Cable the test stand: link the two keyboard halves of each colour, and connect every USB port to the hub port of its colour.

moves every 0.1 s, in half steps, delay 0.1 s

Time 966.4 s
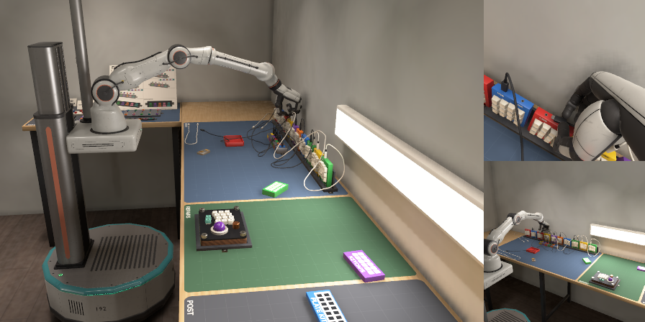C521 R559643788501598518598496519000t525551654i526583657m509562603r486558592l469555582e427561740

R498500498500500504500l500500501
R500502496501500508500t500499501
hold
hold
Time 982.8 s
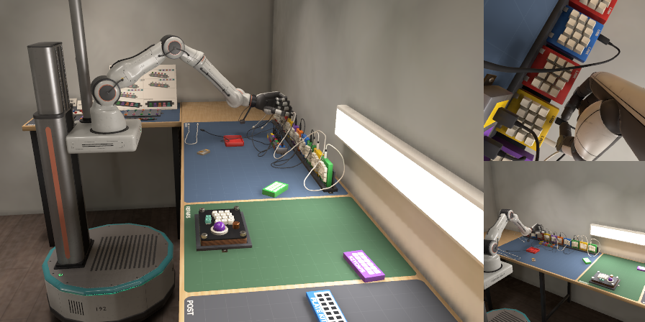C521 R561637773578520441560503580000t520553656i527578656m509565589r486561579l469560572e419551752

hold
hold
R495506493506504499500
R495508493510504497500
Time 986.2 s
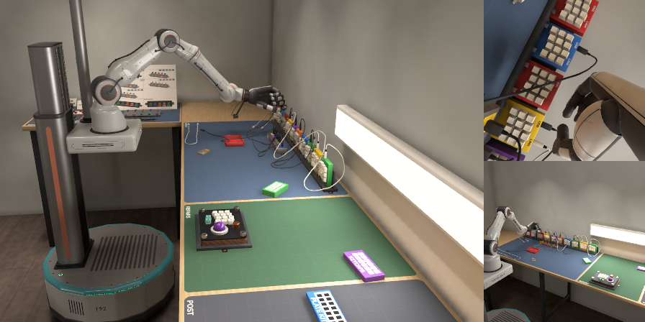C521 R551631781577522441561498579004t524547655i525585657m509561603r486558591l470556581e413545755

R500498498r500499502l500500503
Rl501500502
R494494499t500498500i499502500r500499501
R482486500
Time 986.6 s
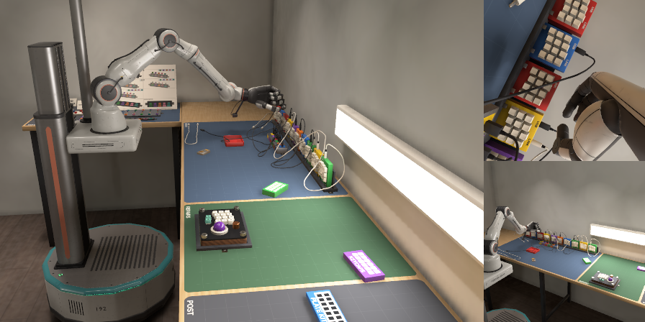C521 R551631781577522440562498579005t524547655i525586657m509561605r486557593l470556584e412544755

R464478504i500502500
R441472511506504503500
R425470515515508508500
R416474520522512513500
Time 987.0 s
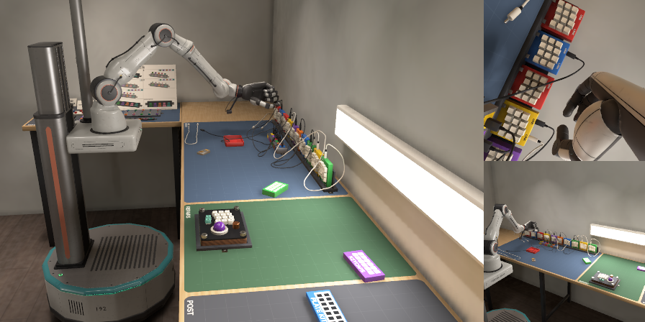C521 R542626783576525440563496578007t524546655i525588657m509561605r486557594l470556584e407538755

R412484523528514517500
R412490525530516517500
R416494522530516517500
R420498522528516519500
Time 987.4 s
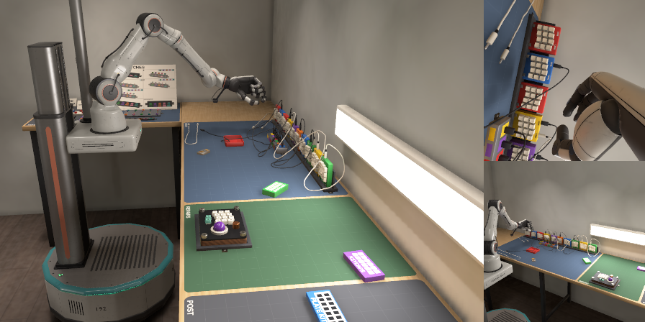C521 R523624788567545441570488570008t524546655i525588657m509561605r486557594l470556584e395528754

R420500522528516519500
R422504522530516518500
R424506521530516518500
R426506521530516518500
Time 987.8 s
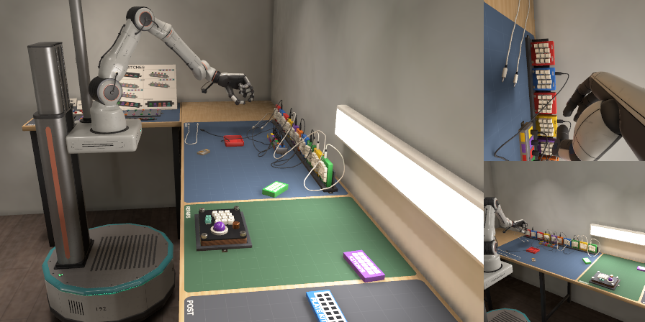C521 R505626794553566447579483559008t524546655i525588657m509561605r486557594l470556584e385521752

R426508523530514518500
R426510521530514518500
R428512521530516518500
R428512523530516518500
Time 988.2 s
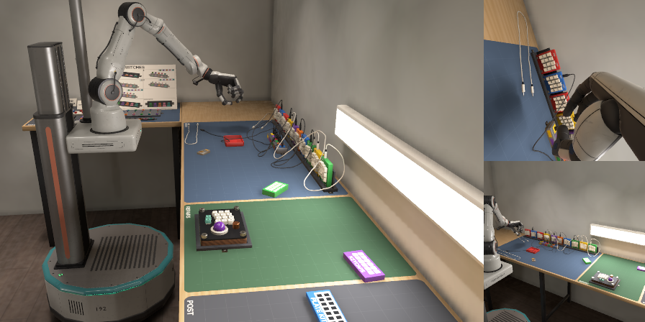C521 R489629800539582459587481546008t524546655i525588657m509561605r486557594l470556584e377517749

R428514523530514517500
R428516521530514518500
R430518521530514518500
R432520522530514518500
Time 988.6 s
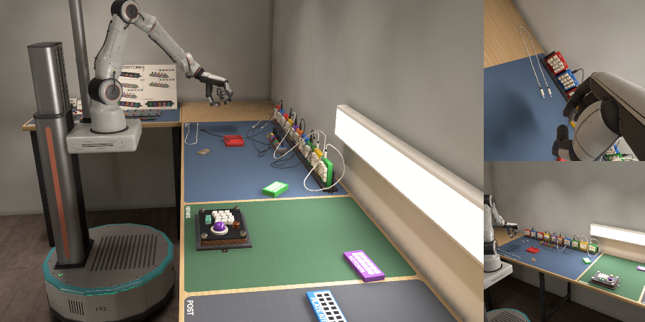C521 R473633806525594476593483533008t524546655i525588657m509561605r486557594l470556585e371513745

R430522521530514518500
R432522520530514518500
R432526520530514518500
R432532520530514518500
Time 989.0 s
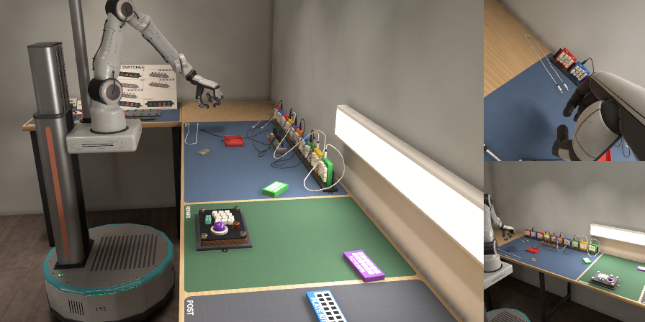C521 R457638812512599496597489520008t524546655i525588657m509561605r486557594l470556585e366511742

R436536520528514517500
R438544520526512515500
R444550517524510513500
R461550511515506508500
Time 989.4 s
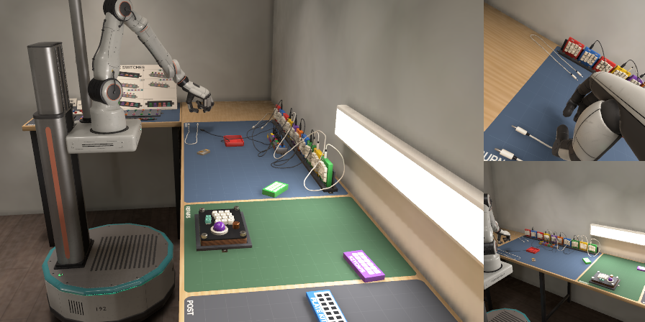C521 R442647818501599516600498508008t524546655i525588657m509561605r486557594l470556585e364511742

R478544505
R492526499
hold
R500496498
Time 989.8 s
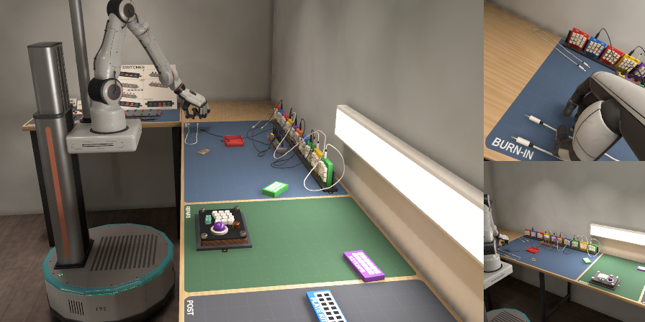C521 R438655819499598520600500507008t524546655i525588657m509561605r486557594l470556585e367512746

hold
R498500502
R496510521500498500500
R495520543
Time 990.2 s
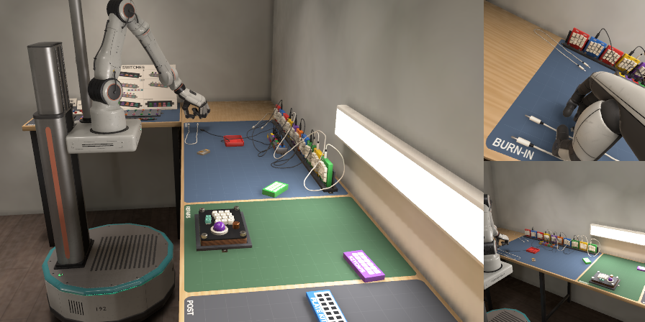C521 R438655820499598520600500507008t524546655i525588657m509561605r486557594l470556585e367513746

R494530553500496502500
R496534547
R496534535502496500500
R496532521
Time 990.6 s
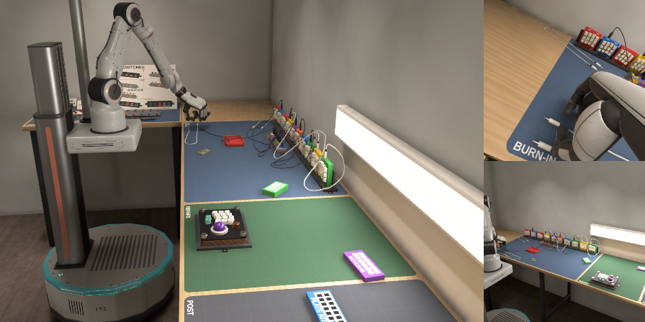C521 R437662831497598520600501509008t524546655i525588657m509561605r486557594l470556585e371517755

R497526508502498500500
R498520502
R500514500
R500508498
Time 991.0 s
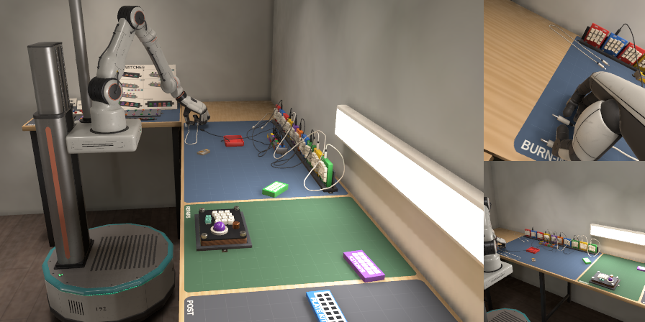C521 R437668833497598520599501511007t524546654i525588657m509561605r486557594l470556585e373520761

hold
R498508498
hold
Rt501498501
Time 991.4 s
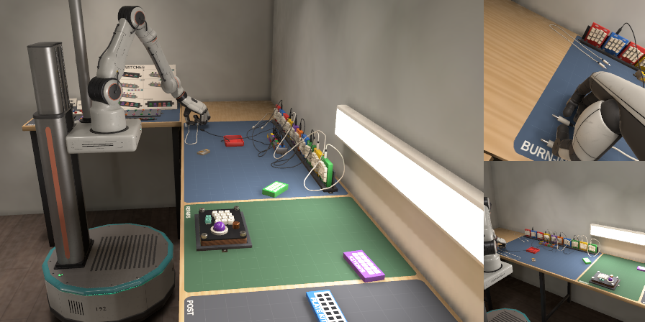C521 R437668833496598521599502511007t524546654i525588657m509561605r486557594l470556585e374521761

hold
R498504496
R498500496
hold
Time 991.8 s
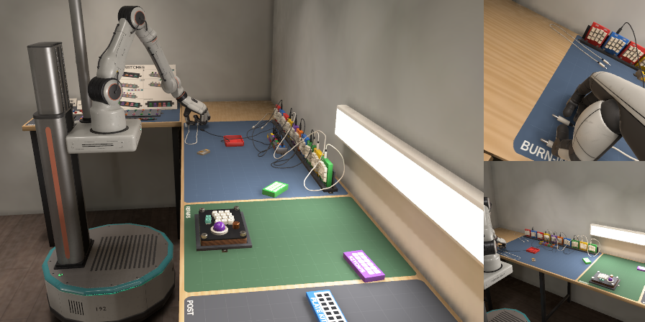C521 R437668833496598521599502511008t525546654i525588657m509561605r486557594l470556585e374521761

hold
Rt500499501
hold
R498502498
Rt500505501i501494500
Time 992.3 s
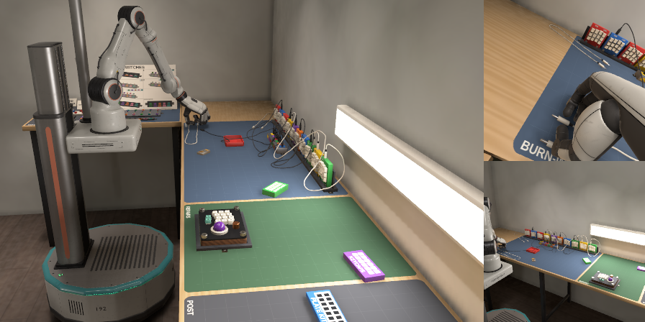C521 R437668833496598521599501511008t525545655i525588657m509561605r486557594l470556585e374521761

Rt500505500
R498502498i500494500
Rt499503500i500494500
Ri500494500
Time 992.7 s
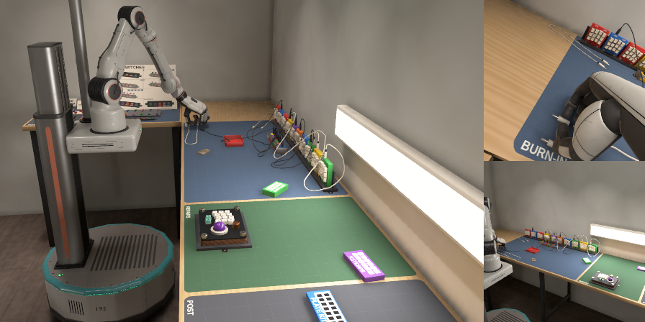C521 R437668833496598521599501511001t525550655i526582657m509561605r486557594l470556585e374521761

Rt500503500i501494499
Rt500504500i501495500
Rt500500499i500498499
Rt500503498i500497498m500500499r500500498l500500499
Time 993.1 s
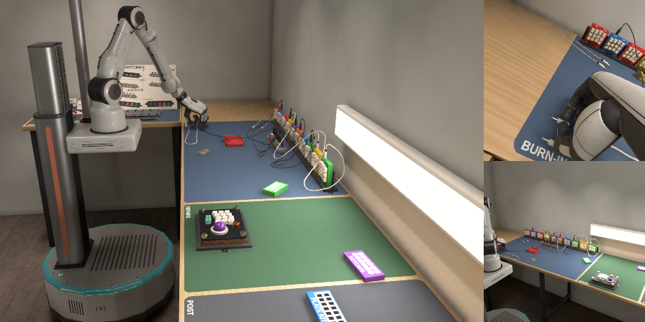C521 R437668833497598521599501511000t525552655i526577658m509561605r486557594l470556585e374521761

Rm500500496r500500496l500500496
Rt500504498i501496498m500500495r500500496
Rm500500495r500500496l501501496
Rm500500496r500501497
